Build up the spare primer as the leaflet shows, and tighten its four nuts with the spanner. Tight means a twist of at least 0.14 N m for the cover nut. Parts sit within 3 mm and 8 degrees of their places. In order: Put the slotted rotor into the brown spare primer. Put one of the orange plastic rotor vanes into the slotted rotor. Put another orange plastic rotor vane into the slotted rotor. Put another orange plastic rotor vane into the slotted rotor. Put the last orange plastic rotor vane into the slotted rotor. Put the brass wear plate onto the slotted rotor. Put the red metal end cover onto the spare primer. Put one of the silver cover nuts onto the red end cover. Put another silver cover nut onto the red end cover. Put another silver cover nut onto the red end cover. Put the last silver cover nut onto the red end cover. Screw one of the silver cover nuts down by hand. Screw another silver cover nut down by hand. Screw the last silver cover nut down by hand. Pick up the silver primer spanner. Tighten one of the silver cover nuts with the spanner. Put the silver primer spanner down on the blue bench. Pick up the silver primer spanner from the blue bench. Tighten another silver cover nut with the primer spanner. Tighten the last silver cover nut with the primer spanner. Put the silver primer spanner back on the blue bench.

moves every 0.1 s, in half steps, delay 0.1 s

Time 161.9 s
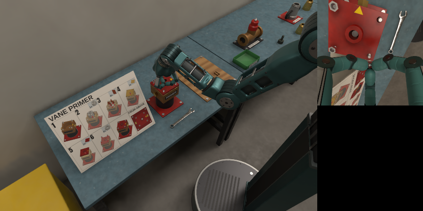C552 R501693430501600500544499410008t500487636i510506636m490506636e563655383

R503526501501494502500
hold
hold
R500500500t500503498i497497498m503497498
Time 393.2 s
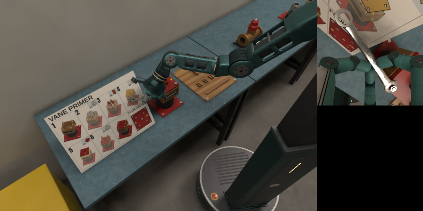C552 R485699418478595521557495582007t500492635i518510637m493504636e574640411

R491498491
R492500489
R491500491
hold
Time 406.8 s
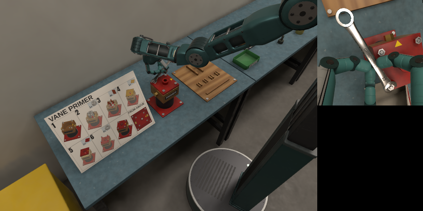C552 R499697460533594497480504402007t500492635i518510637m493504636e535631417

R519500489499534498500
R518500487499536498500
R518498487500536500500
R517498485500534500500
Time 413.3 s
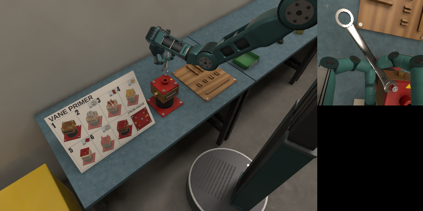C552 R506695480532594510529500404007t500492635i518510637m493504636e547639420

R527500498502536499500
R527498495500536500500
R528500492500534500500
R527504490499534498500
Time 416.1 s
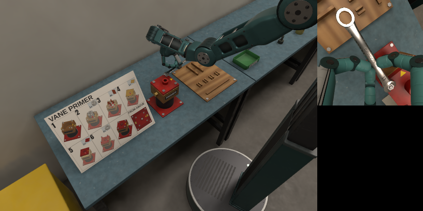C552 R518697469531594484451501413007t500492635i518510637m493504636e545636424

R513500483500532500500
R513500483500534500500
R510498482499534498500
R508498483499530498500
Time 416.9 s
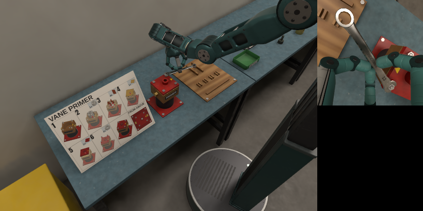C552 R522697463523594474423501436007t500492635i518510637m493504636e547636426

hold
hold
R499500503498496501500
R500500504498492501500
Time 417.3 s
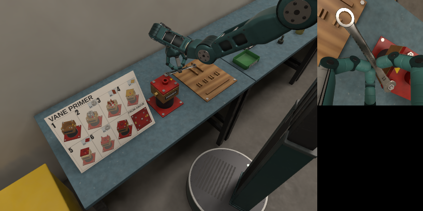C552 R522697463523594474424501436007t500492635i518510637m493504636e547636426

hold
hold
R503500501
R505500504
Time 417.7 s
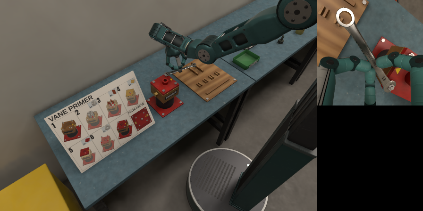C552 R522697464523594474426500433007t500492635i518510637m493504636e547636426

R509498506
R510498505
R510500505
R511500507
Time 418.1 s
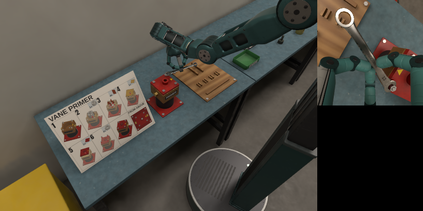C552 R524697465523594474426500433007t500492635i518510637m493504636e548637426

R513500506
R511500507500498500500
R501498513500486500500
R492498521500472500500
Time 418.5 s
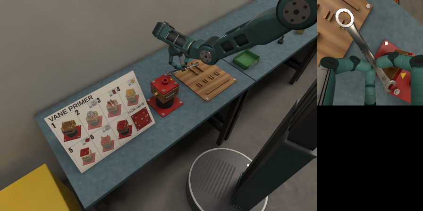C552 R526697466524594475427500432007t500492635i518510637m493504636e549638426

R484500524500466500500
R481500523502464499500
R482500520502464499500
R481500519500466500500
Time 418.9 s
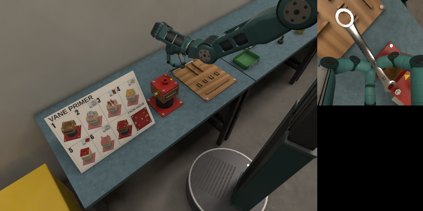C552 R523697472530594482446501416007t500492635i518510637m493504636e547636426

R480498517500466500500
R477498516501464502500
R476500515501466502500
R475500513500466500500
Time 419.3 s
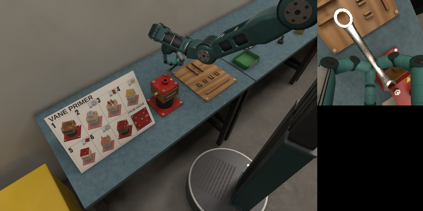C552 R519697476533594490470501405007t500492635i518510637m493504636e546636425

R473500510500466500500
R472500508501466502500
R474500507501466502500
R473500505500466500500
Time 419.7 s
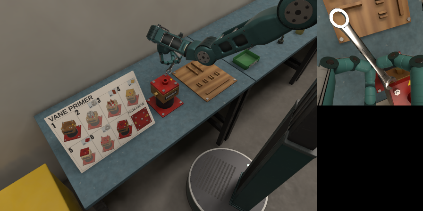C552 R514697479535594499495501400006t500492635i517510637m494504636e546637423

R472502503500466500500t500502499
R474502504501468502500
R485500502501480502500t500503501i499499503m503498501
hold
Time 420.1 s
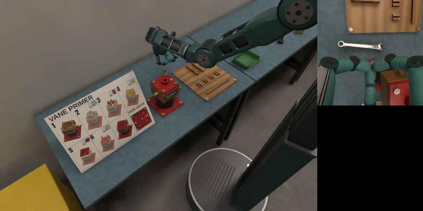C552 R508697480534594508520501402003t500493636i512507634m494504636e546638421

Ri498499502
R500500500500500500500i496498500
Rt500497499i497498500m498501498
R503500501501506502500t500492499i503502500m493504497
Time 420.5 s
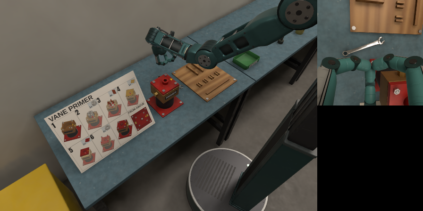C552 R508697480534594508521501402001t500493638i510506636m493504639e546638421

R506502501500516504500t500488499i509505500m489507498
R510504501501524506500t500485499i512507500m486508499
R511506503501532506500
R511506503502536508500t500493500
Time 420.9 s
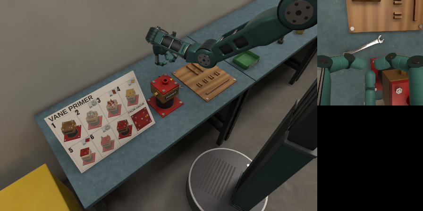C552 R509697480531595505508502400025t500479636i518510636m482510636e546637422

R510504501502536508500
R512506500501536509500t500499500i501501500
R510506501502536511500
R508506502504538510500
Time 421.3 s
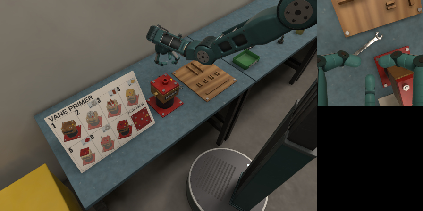C552 R511699480524597497477503403034t500474636i522512636m478513636e545636425

R507506503504538510500
R507506503502536508500
R508506502502536508500
R507504503504536510500
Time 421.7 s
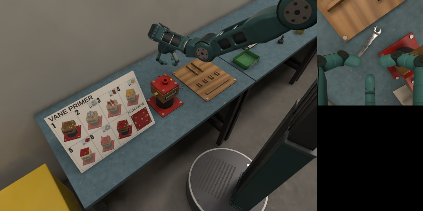C552 R512700481518598494454503412034t500474636i522513636m478513636e545634428

R506504501502536511500
R506504501501536509500
R507506503502538508500
R505506504502538508500
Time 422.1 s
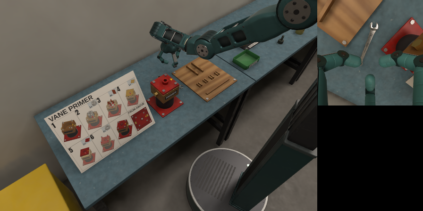C552 R513701481508599493431500428034t500474636i522513636m478513636e546632430

R504506502502536508500
R504504502502536508500
R504504502501536509500
R504504502501538509500
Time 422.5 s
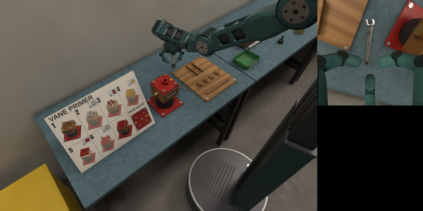C552 R514703482500600493414497450034t500474636i522513636m478513636e546631433

R504504502502538508500
R504504502501536506500
R506504501500536507500
R504504502500538507500
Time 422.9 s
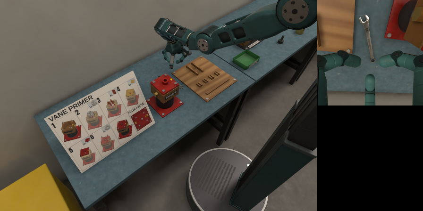C552 R515703482493600496403492475034t500474636i522513636m478513636e548631435

R504504502501538506500
R504504502500538504500
R504504502499536506500
R504502502499536506500
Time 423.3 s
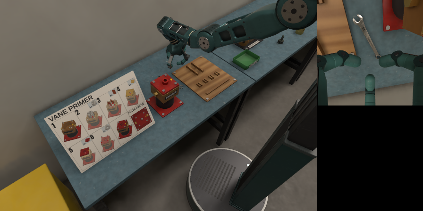C552 R515704483487599499401487504034t500474636i522513636m478513636e549630437

R502502503500538507500
R502504503499538506500
R504504502499538506500
R504504502499538506500
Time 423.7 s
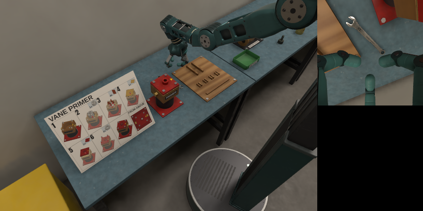C552 R516705484483599502407483531034t500474636i522513636m478513636e551630439

R503504501498538504500
R501502502498538504500
R502504503499536503500
R502506503499536503500
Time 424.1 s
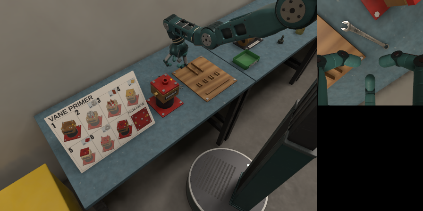C552 R516706484481598507420481557034t500474636i522513636m478513636e553630440

R501504502498538504500
R501504502498538504500
R502504503498538504500
R501506502498538504500
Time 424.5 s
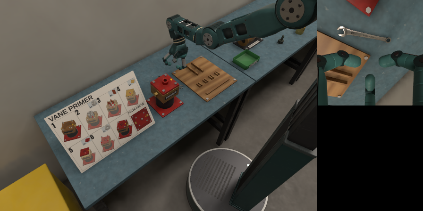C552 R517707485482598511440480577034t500474636i522513636m478513636e555631441

R501506502498538501500
R501506502498538501500
R501506502498538501500
R503506501498538501500
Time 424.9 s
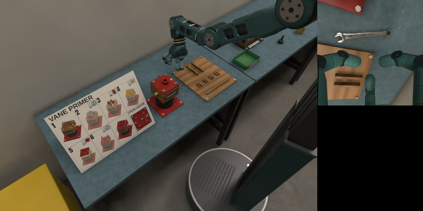C552 R517708485484598514465481592034t500474636i522513636m478513636e556632441

R501506502497538502500
R501508502497536502500
R501508502498536501500
R502508499498538501500
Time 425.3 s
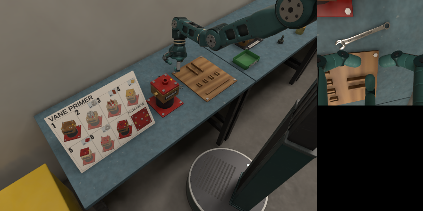C552 R517710486488598516492483598034t500474636i522513636m478513636e558633440

R501508497497538499500
R500506500497538499500
R500508500497538499500
R499510498497538499500
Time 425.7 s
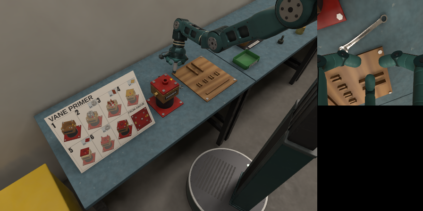C552 R518711486494598517520484597034t500474636i522513636m478513636e560635439

R498510497496538500500
R498508497497538502500
R499508498498536501500
R500508496497536499500
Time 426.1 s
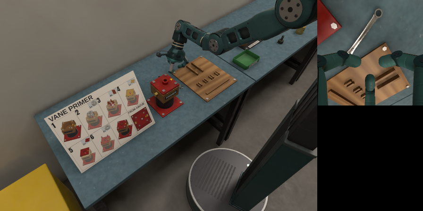C552 R517713485498599516547487587034t500474636i522513636m478513636e561637437

R499508494496538500500
R497510495496538500500
R497510495496538500500
R497510495496538500500
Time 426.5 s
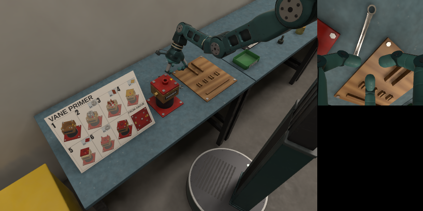C552 R517715484503599512570489571034t500474636i522513636m478513636e562639435

R495508496497536502500
R492508495497536502500
R494510494497538502500
R494510494495538503500
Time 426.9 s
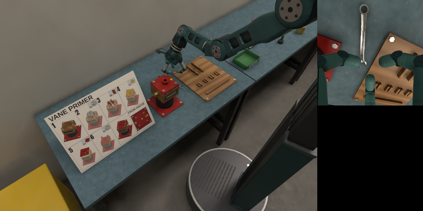C552 R516718483505600508589492546034t500474636i522513636m478513636e564641433

R492508495495538503500
R490508495495538503500
R490508495496536505500
R491506496497534507500
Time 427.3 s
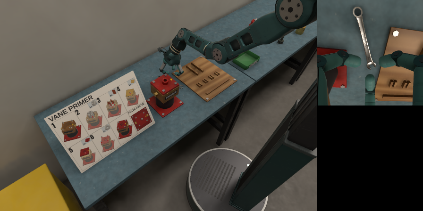C552 R514719481504600503597496523034t500474636i522513636m478513636e565643431

R491506496497534507500
R492506498498526504500
R493504500499516503500
R496502500499508503500
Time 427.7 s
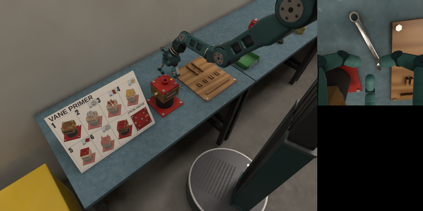C552 R512721481501600500600499501034t500474636i522513636m478513636e565644429

hold
hold
hold
R500508500e499510498
R500524500e499526498
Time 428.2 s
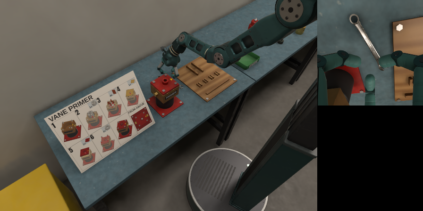C552 R512721481500600500600500499034t500474636i522513636m478513636e565645428

R500538500e500540500
R500544500e500544500
R500538500e499540498
R500524500e499528498
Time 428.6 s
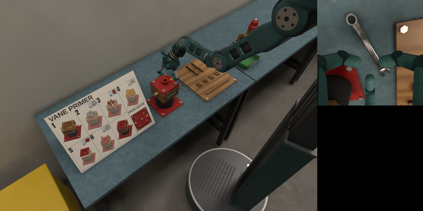C552 R512729481500600500600500499034t500474636i522513636m478513636e565654428

hold
hold
hold
hold
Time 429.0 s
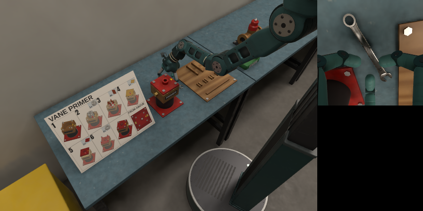C552 R512731481500600500600500499034t500474636i522513636m478513636e566655428

hold
R501518502502502499500
R504538502
R503542501
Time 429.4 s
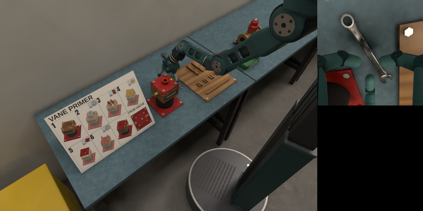C552 R512735481500600500600500498034t500474636i522513636m478513636e565654429

R501534502500500500500
R500520500
R500506500
hold
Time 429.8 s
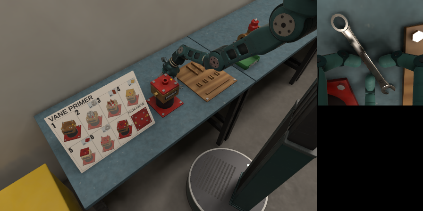C552 R512740481500600500600500498034t500474636i522513636m478513636e563652432

hold
Rt500506500i495497500m504497500
Rt500512500i491495500m509495500
Rt500512500i490494500m510494500
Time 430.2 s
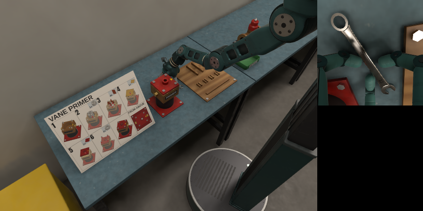C552 R512740481500600500600500498021t500482636i517510636m483510636e563652432

Rt500501500i499499500m502499500
Rt500498499i498499498m502499498
Rt500499498i497498496
Rt500502499i495497497m503498498
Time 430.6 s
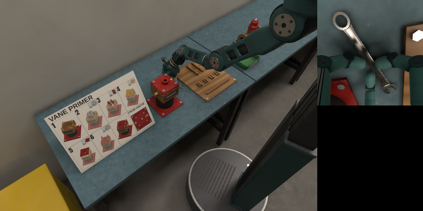C552 R512740481500600500600500498019t500482635i516509636m485509635e563652432

Rt500502499
hold
hold
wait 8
R500498500
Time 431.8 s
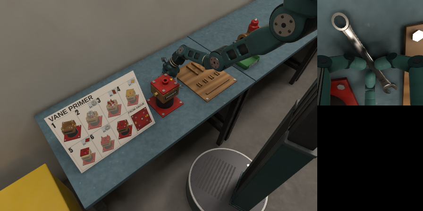C552 R512740481500600500600500498017t500483635i515509635m485508635e563652432

R500496500
R500492500
R500486500t500502499m503498498
R500484500
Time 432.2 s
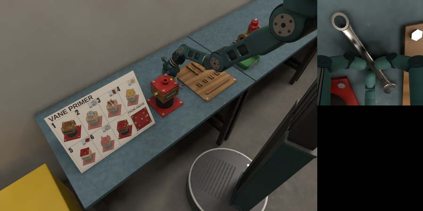C552 R512738481500600500600500498017t500484635i515509636m486508635e564653431

R498484501
R500488500i495497497
hold
hold
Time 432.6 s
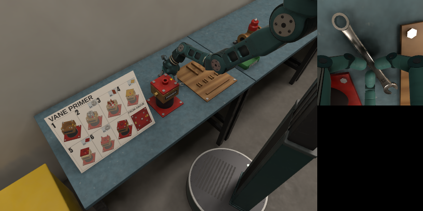C552 R512736481500600500600500498017t500484635i515509636m486508635e565654430

hold
R498494501e498492504
R500482500e499480503
R500466500e498466501
R502456499e500458500
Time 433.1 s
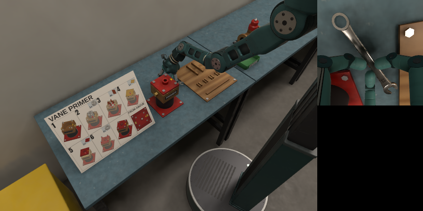C552 R512731481500600500600500498017t500484635i515509636m486508635e565650430

R500458500e498456501
R499470498e498466501
R499486498e498484501
R500496500
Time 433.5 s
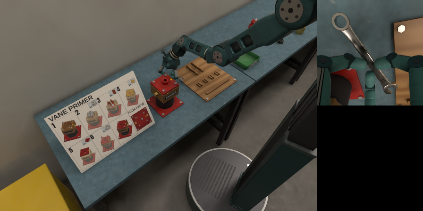C552 R512725481500600500600500498017t500484635i515509636m486508635e564643430

hold
hold
hold
R502496499500492500500
R504494500502482499500
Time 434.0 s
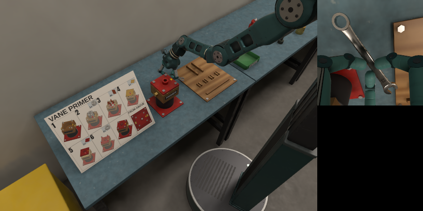C552 R512725481500600500600500499017t500484635i515509636m486508635e565643430

R507492503503474498500
R508490505504468495500
R509486506507464496500
R507486507507462496500
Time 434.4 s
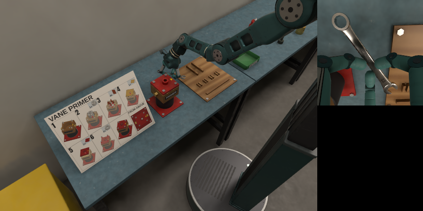C552 R514724482502600503598497519017t500484635i515509636m486508635e564642432

R509488506507462496500
R507486507506464499500
R505486509506464499500
R504486510508462498500
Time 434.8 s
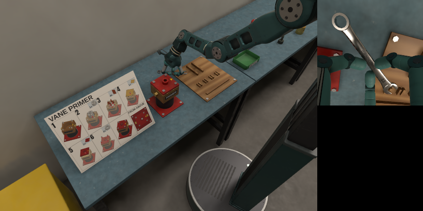C552 R516720484502599510587493549017t500484635i515509636m486508635e564640434

R505486509508462498500
R504486507508464498500
R502486508508464498500
R502488508508462498500
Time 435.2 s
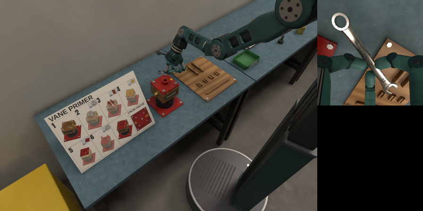C552 R516718485500599516573489568017t500484635i515509636m486508635e563639435

R502488508509462499500
R504486510511464498500
R502486508508464498500
R501488506508462498500
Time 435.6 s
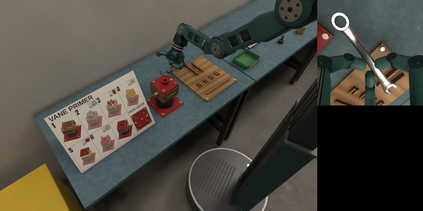C552 R517715488496597522551483584017t500484635i515509636m486508635e562638436

R500488507508462498500
R500488507508464498500
R500486507510464496500
R501486506510464496500
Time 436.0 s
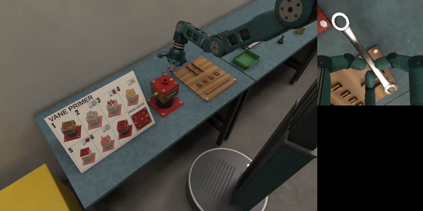C552 R517713489490596526525477594017t500484635i515509636m486508635e561638437

R500486504507464496500
R500486504507462496500
R500486504509462495500
R499488503509464495500
